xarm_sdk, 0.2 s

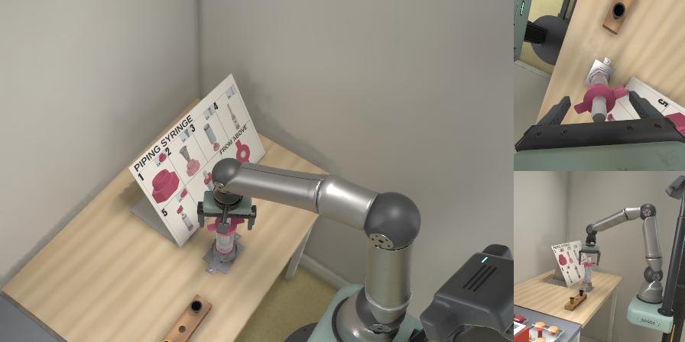R 460 40 181, 0 0 -100, 84 55 0, 110. Camera 147 532 1300, 25 -50 -83, -83 -56 8
arm.set_servo_cartesian([459.8, 39.9, 181.1, 179.9, 0.2, 123.1])
arm.set_gripper_position(849)

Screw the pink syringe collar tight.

arm.set_servo_cartesian([459.8, 39.9, 180.9, 179.9, 0.2, 148.6])
arm.set_gripper_position(850)
